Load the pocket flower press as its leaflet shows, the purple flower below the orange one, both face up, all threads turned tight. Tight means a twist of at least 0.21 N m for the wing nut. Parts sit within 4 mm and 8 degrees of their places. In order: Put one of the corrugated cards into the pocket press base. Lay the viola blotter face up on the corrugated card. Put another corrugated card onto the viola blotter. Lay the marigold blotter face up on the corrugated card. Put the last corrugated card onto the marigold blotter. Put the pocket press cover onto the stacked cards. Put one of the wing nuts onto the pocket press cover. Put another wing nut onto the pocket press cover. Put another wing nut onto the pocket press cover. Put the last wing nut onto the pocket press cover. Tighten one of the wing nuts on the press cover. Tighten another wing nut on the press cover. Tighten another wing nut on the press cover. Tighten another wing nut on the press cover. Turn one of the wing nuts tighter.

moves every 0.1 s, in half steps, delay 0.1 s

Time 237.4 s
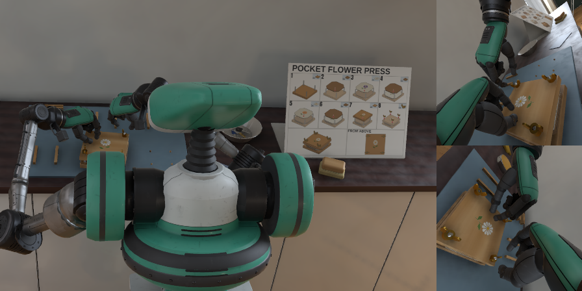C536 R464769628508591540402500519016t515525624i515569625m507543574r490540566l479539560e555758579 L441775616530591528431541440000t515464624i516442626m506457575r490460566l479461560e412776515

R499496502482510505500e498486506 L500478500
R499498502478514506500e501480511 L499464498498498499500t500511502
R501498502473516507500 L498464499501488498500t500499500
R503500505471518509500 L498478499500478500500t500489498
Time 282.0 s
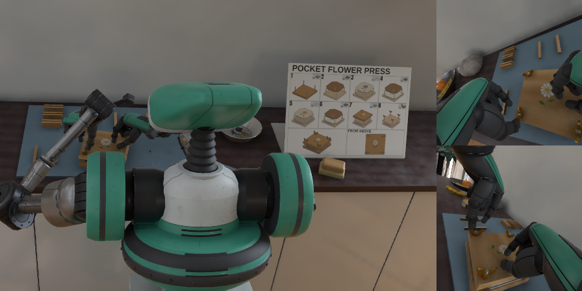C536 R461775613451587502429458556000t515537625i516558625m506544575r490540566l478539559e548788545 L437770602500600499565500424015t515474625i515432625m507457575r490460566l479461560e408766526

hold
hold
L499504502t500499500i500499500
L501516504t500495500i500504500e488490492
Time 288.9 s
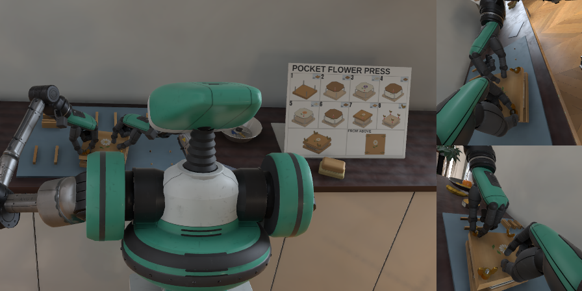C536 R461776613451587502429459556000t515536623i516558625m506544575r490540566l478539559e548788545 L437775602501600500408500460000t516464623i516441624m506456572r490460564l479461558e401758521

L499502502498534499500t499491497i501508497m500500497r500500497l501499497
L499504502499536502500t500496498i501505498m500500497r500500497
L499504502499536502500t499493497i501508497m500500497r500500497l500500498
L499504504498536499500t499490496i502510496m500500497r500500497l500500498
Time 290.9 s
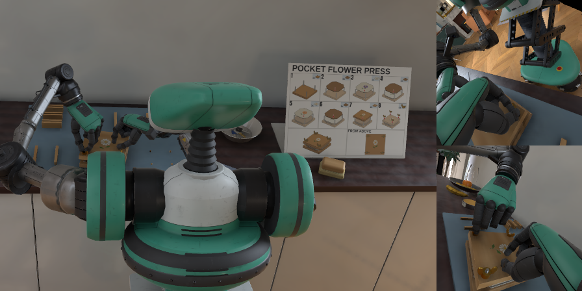C536 R461776613451587501429459556000t516537623i516558625m506544575r490540566l478539559e548788545 L438775603501600500414501551000t524458622i517446623m507455563r490457556l478458551e406746541

R499518502t494482503 L495506496498534501500t493491496i502510496e503468513
L493506496500522500500t493490496i502511496
R499520502 Li502511495
hold
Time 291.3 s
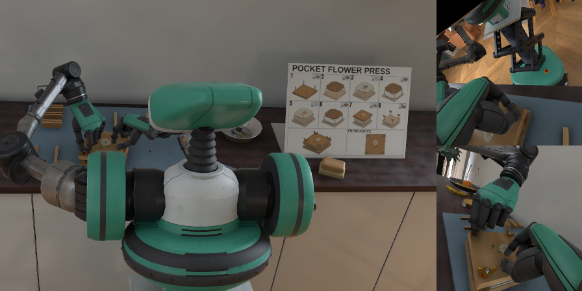C536 R461776613451587501429458556000t516536623i516558625m506544575r490540566l478539559e548788545 L439775603501600500426501567000t524458622i517446623m507455563r490457556l478458551e407741544

Rt493482504 L492506498498500501500t493491496i502510496
R499522502
hold
Rt493482503 L493506496499502502500
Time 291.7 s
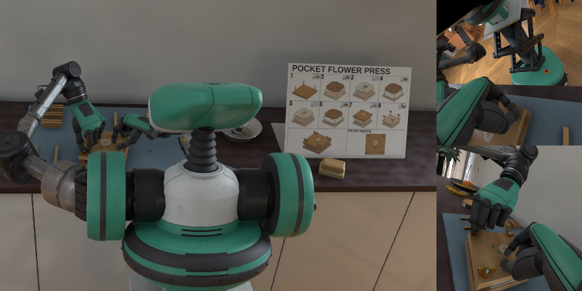C536 R461776613450587502429458556000t516537624i516558625m506544575r490540566l478539559e548788545 L439775603501600500426501567000t524458622i517445623m507455563r490457556l478458551e407741544

L493506496498516501500t493492497i502509497e497478503
R497522503 L493506496498530501500e499458510
L492506498498534501500t493492497e503454513
Rt493481502 L490506497498536499500t493493497i501507497e505456512
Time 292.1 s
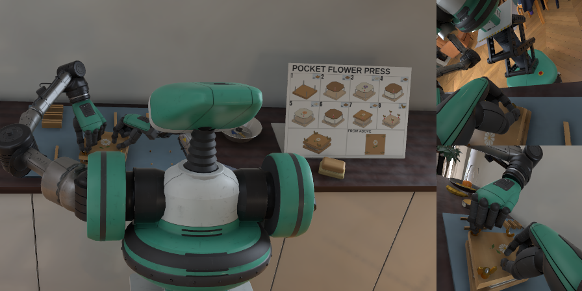C536 R461776613451587501429458556000t516537624i516558625m506544575r490540566l478539559e548788545 L439775603501600500436500577000t524458622i517446623m507455563r490457556l478458551e407736546

L490506497498536499500t493495498i501506497e507458512
L488506497498534501500i501505498e508462510
Rt492481502 L488506497499522502500t492496498e504476507
Lt492494497i501507497
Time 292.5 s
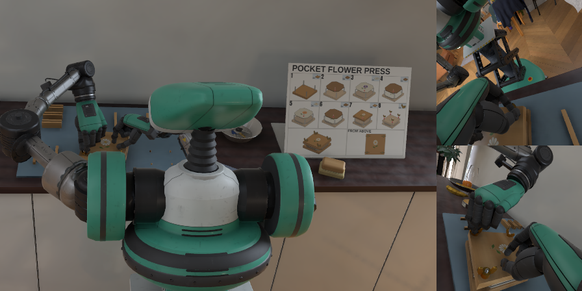C536 R461776613450587501429458556000t516537624i516558625m506544575r490540566l478539559e548788545 L439775603501600500457501590000t524458622i516445623m507455563r490457556l478458551e409727549

Li501508497
Lt493493497
L488506497498502501500t493491497i502510496
L488506497498514501500e503486503
L488506497498528501500e509470506
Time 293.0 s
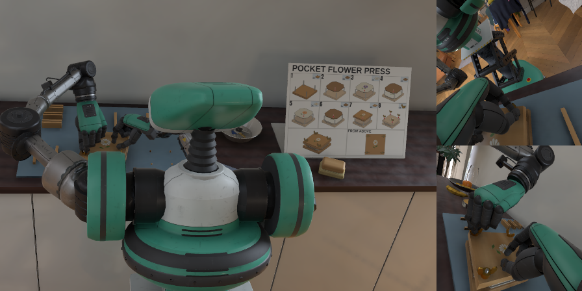C536 R461776613450587501429458556000t516537624i516558625m506544575r490540566l478539559e548788545 L439775603501600500458501591000t524458622i517446623m507455563r490457556l478458551e409726549

L486504496498536501500t493492496i502509496e512468509
L486504496498534501500t492493497i501508497e511472507
L486504496499522502500t492494497
Rt491481502 Li501507497
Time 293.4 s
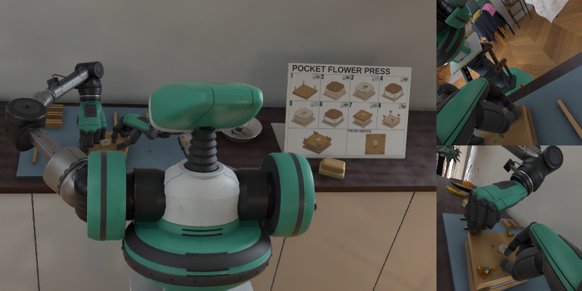C536 R461776613450587501429458556000t516537624i516558625m506544575r490540566l478539559e548788544 L440775603501600499479501598000t526458622i516445623m507455563r490457556l478458551e412720551

Lt490495498
hold
Rt491480503 L484504498499498502500
L484506498499486502500t490493498i501507497
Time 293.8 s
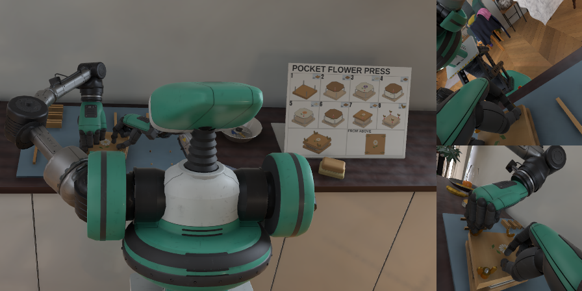C536 R461776613450587501429458556000t516537624i516558625m506544575r490540566l478539559e548788544 L440775603501600500483500598000t527458622i516446623m507455563r490457556l478458551e412719552

L484506498499474502500t494494498
Rt490480502 L484506498499468502500t494499499i501503498m500500502r500501502l500501501
L485506496499464502500t492506501i499497501m500501505r500502506l501502505
L486504496498464501500t491514502i499489502m500503508r501503507l501503506
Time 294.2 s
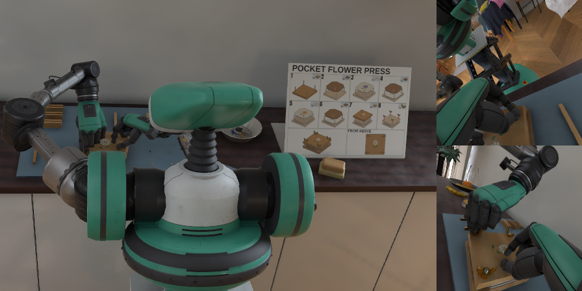C536 R461776613450587501429458556000t516537624i516558625m506544575r490540566l478539559e548788544 L439775603501600500464500593000t524458622i517445623m507455564r490458557l478459552e411720550

L486500496498466501500t491513503i499490503m500501508r500501507l501502506e484498483
L488494497499478502500t490519503i498483503e487492486
L491484495t492514501i498482502m499499503r500500502
L493476494t498506500i499484501r500500502l500500501
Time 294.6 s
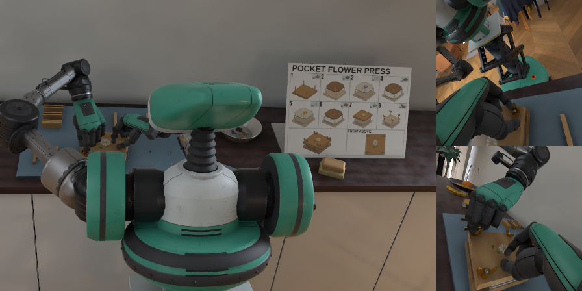C536 R461776613451587501429458556000t515536624i516558625m506544575r490540566l478539559e548788545 L438773602500600500446500584019t513477625i515430626m506457573r490459565l479461559e408719547

R501522502 L498474499t501499500i500496500m500500501
R501522504 L499484504t502496500i500504500
Rt493481502 Lt502497500i500506500
Rt493481502
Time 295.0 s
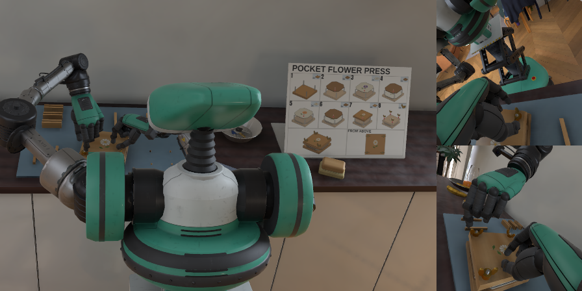C536 R460776613451587501428458556000t514536624i516558625m506544575r490540566l478539559e548788545 L437769602500600500446500584018t514476625i515429626m506457574r490460566l478461559e408718547

Rt493481502
hold
Rt493481502
Rt494481502 L501502502
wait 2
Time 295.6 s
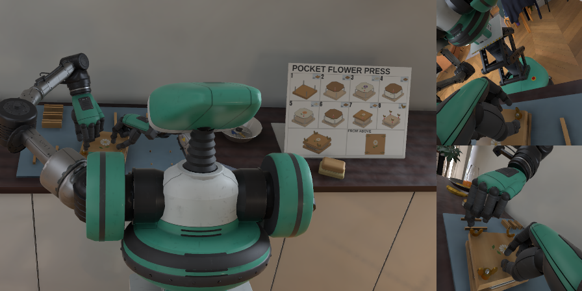C536 R461776613451587501429458556000t515536624i516558625m506544575r490540566l478539559e548788545 L438769602500600500446500584017t515475625i515430626m507457574r490460566l478461559e408718547

hold
L499498502500496500500t500499500i500502500
L499498502500490500500
L499500502500482500500
R501522504 L499502502500476500500
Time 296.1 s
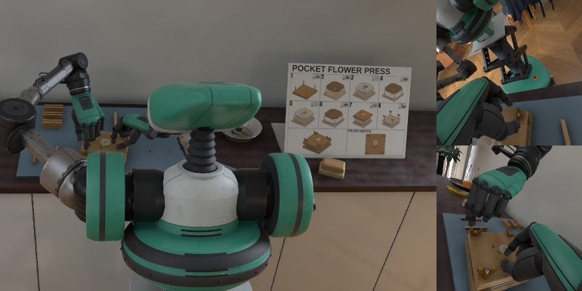C536 R461776613451587501429458556000t515536624i516558625m506544575r490540566l478539559e548788545 L438768602500600500440500580015t515475625i515432626m507457574r490460566l478461559e407718546

Rt494482503 L499502502500472500500
L499504502500474500500
L499504502500480500500e491496487
R501522502 L499504502501486498500
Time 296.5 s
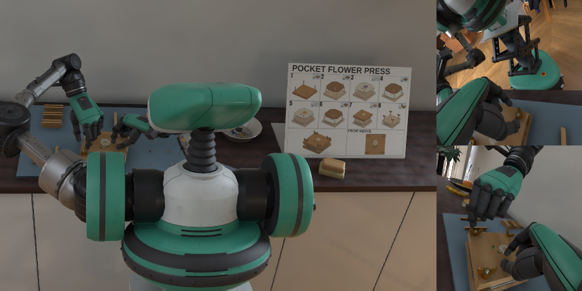C536 R461776613451587502429458556000t515536624i516558625m506544575r490540566l478539559e548788545 L438769602500600499427500568015t515475625i515432626m507457574r490460566l478461559e405719543

L499502502501492498500
hold
hold
L501516504t500497500i500505500
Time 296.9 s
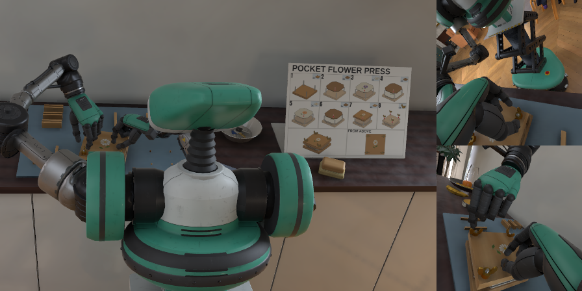C536 R461776613451587502429458556000t515537624i516558625m506544575r490540566l478539559e548788544 L438769602500600500424501565015t515475625i515432626m507457574r490460566l478461559e404718542

L503528505t500497499i500505499
L501532504t501488497i502513496m500500498r500500498l501499499
L499526502500502500500t500496500i500504500m500500501r500501500l501500500
L499516502498514499500i500501501m500500501
